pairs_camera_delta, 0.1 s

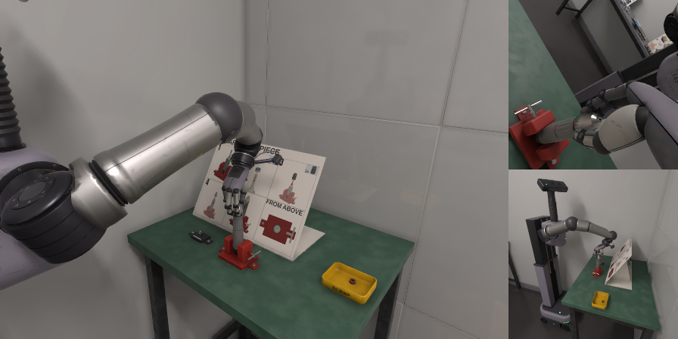R -43 106 797, -1 95 33, -43 29 -86, 17, tips 12 23 104, 21 52 105, 5 53 105, -8 36 47. Camera 509, 1 -95 -32

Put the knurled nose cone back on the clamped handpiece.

position x=+0 y=+1 z=+1 rotation rx=-0.3 ry=+31.2 rz=+10.7 grip=-15 thumb thumb_x=+2 thumb_y=+17 thumb_z=-6 index index_x=-2 index_y=-8 index_z=-3 middle middle_x=+0 middle_y=-9 middle_z=-4 ring ring_x=+0 ring_y=-1 ring_z=+1
